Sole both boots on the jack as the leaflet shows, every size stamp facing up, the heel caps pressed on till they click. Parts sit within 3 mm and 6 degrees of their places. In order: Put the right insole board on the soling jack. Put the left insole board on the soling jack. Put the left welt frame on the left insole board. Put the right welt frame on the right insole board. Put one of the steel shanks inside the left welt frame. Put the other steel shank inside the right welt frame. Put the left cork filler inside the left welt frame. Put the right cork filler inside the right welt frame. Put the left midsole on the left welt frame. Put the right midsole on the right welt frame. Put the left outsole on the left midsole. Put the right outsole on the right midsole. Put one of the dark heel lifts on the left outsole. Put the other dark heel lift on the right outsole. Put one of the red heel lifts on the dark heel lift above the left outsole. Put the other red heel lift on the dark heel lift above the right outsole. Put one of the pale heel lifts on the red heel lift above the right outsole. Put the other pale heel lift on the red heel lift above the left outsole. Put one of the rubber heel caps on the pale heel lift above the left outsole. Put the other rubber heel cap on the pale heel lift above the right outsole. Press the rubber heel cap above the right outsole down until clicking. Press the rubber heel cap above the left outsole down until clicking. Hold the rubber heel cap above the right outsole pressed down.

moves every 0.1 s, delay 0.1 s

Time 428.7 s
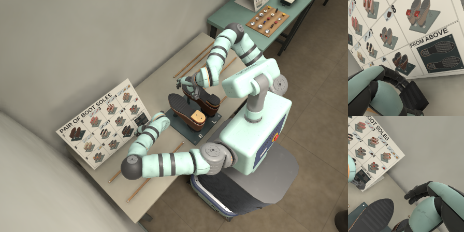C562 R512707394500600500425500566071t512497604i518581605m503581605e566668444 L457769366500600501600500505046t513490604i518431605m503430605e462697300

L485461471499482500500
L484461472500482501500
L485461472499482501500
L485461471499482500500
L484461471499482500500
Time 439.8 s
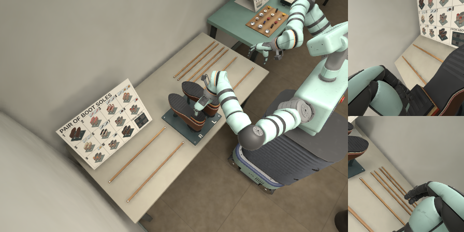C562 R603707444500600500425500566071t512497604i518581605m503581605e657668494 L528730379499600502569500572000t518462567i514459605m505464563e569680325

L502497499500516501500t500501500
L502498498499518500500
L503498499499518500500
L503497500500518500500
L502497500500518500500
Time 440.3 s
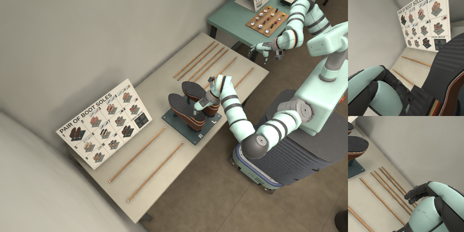C562 R603707444500600500425500566071t512497604i518581605m503581605e657668494 L528729379499600501589501545000t518463567i514460605m505464563e573686316

L502498499500518500500
L502498499500518500500
L502498499500518500500e507515488
L502498499500518500500
L502497499500518500500
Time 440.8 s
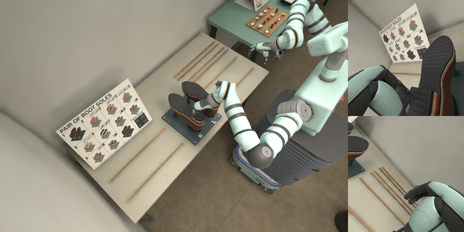C562 R603707444500600500425500566071t512497604i518581605m503581605e657668494 L528729378499600501599501511000t518463567i514460605m505464563e578693309

L502498499500518500500
L502498500500518500500
L502497499500518500500
L502497499500518500500
L502497499500518500500e507504494
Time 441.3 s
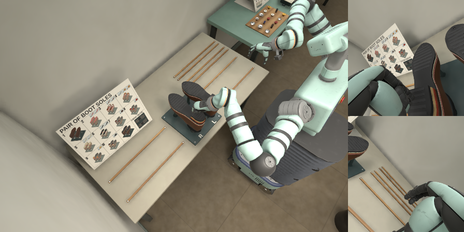C562 R603707444500600500425500566071t512497604i518581605m503581605e657668494 L528729378500600501597500477000t518463567i514460605m505464563e583699304

L502497499500518500500
L502498499499518500500
L502498500500518500500
L503498499500517500500
L503499499500515500500
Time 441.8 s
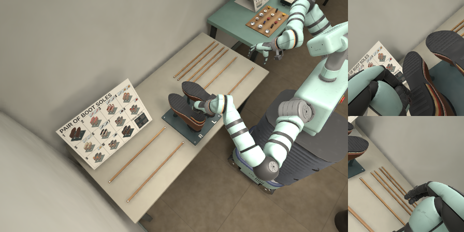C562 R603707444500600500425500566071t512497604i518581605m503581605e657668494 L529728378500600501584500445000t518463567i514460605m505464563e586702302

L502499499500511500500
L502499500500507500500
hold
hold
hold
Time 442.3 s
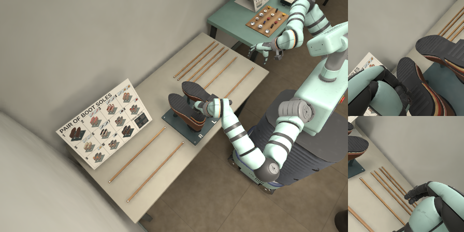C562 R603707444500600500425500566071t512497604i518581605m503581605e657668494 L529729377500600501574500433000t518463567i514460605m505464563e586703302

L501504500
L502508500499501500500
L502508500
L502507500
L502506500
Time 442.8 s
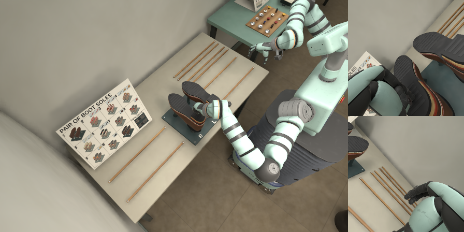C562 R604707444500600500425500566071t512497604i518581605m503581605e657668494 L529732377500600500574500433000t518463567i514460604m505464563e586703301

L502508499
L502510500500500500500
L502513500
hold
L502513499i500498501
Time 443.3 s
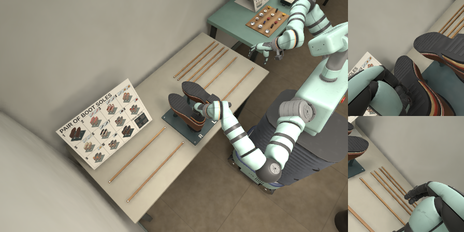C562 R604707444500600500425500566071t512497604i518581605m503581605e657668494 L529733377499600501574502433000t518463567i515461604m505464563e587703301

hold
L503512499
L503505499
L503498499
L502490500i499497501
L503484500i499497501
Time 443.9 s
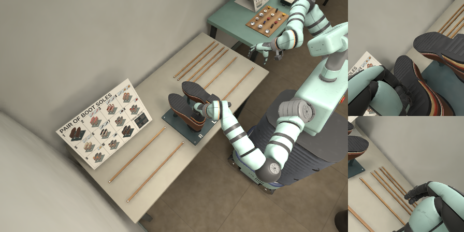C562 R603708444500600500425500566071t512497604i518581605m503581605e657668494 L529732377500600500574500433000t518463567i515461604m505464563e587703301

L504486500i500499500
Li500501500
hold
hold
hold
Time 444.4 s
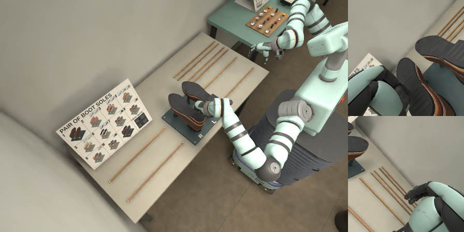C562 R604707444500600500425500566071t512497604i518581605m503581605e657668494 L529728377500600500574500433000t518463567i514459605m505464563e586701302

hold
L501498499
hold
L501499500
hold
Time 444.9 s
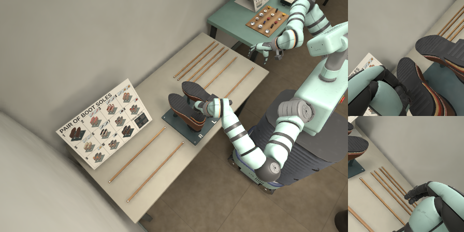C562 R604707444500600500425500566071t512497604i518581605m503581605e657668494 L529729377500600500574500433000t518463567i514460605m505464563e586701302

hold
hold
L505498504
L510498509500499500500
L517498516500498500500
L523498523500498500500e492493506
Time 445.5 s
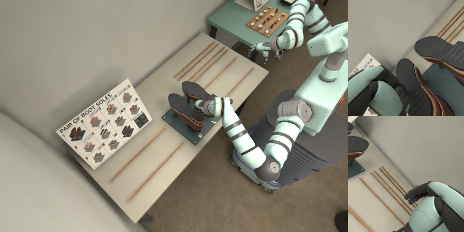C562 R603707444500600500425500566071t512497604i518581605m503581605e657668494 L531729380500600500575500434000t518463567i514460605m505464563e585699302

L528497529e488490510
L531497532500501500500e487485511
L529498530e486484514
L525499525500501500500
L518499518
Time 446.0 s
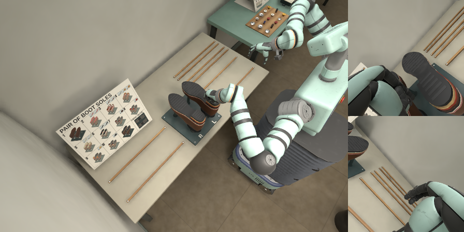C562 R604707444500600500425500566071t512497604i518581605m503581605e657668494 L546728396500600499575500434000t518463567i514460605m505464563e579692309

L512500511
L507500504
L503499501
hold
hold
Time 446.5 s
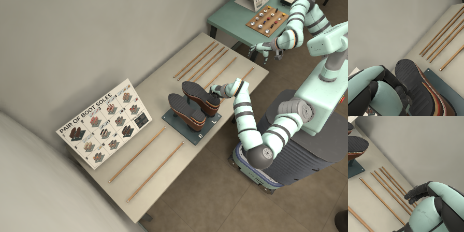C562 R603707444500600500425500566071t512497604i518581605m503581605e657668494 L550729400500600500575500433000t518463567i514460605m505464563e577690311

L501503500
L501507500501501500500
L501508500
L502507500
L502506500
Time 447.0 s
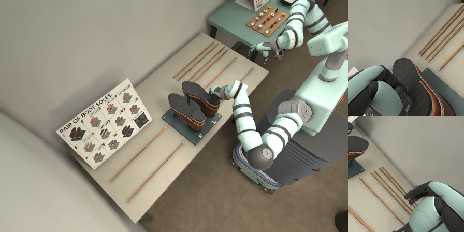C562 R603707444500600500425500566071t512497604i518581605m503581605e657668494 L550732400500600501574501433000t518463567i514460605m505464563e578691310

L502508500
L502510500
L502512500
L502513500
hold
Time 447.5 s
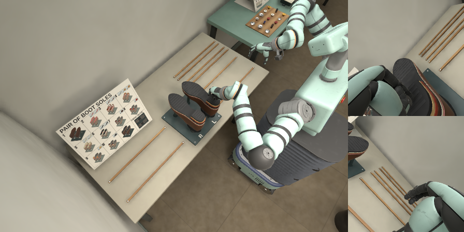C562 R604707444500600500425500566071t512497604i518581605m503581605e657668494 L549733400499600502574502433000t518463567i515462604m505464563e578691310

Li500497501
L504511499
L504505499i499496501
L504497499
L503490500i499497501
L503484500
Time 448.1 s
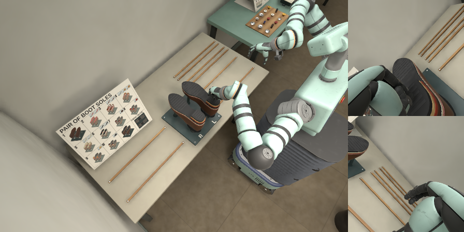C562 R603708444500600500425500566071t512497604i518581605m503581605e657668494 L549732400500600501574500433000t518463567i514459605m505464563e577691310

L503487499i500501500
hold
hold
hold
hold
